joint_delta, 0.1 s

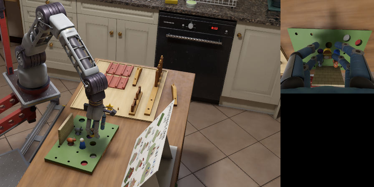R joints 85 35 86 0 60 54, 350 -613 99, 0 1 -100, -75 -66 -1, 39, tips 18 -28 147, 18 27 147, -18 20 146, -18 -19 145. Torso joints 383. Base. Camera -266 -1791 1253, 47 66 -58, 83 -55 5

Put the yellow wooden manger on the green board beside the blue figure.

R503524509499462524501t500500500i500500500m500495499r500506498 B500500500
